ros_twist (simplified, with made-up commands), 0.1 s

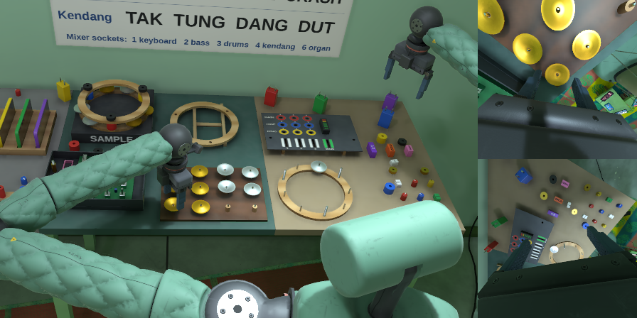R 922 -172 281, 0 0 -100, -68 -73 0, 110. L 548 449 53, 0 0 -100, -76 -65 0, 60. Base. Camera -487 271 1166, 74 1 -67, 10 -99 10

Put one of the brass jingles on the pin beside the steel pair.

right_twist: {linear: {x: 0.000, y: 0.000, z: 0.000}, angular: {x: 0.00, y: 0.00, z: 0.00}}
right_gripper: {position: 0.110}
left_twist: {linear: {x: -0.005, y: 0.000, z: -0.055}, angular: {x: 0.00, y: 0.00, z: 0.00}}
left_gripper: {position: 0.060}
cmd_vel: {linear: {x: 0.000, y: 0.000}, angular: {z: 0.00}}
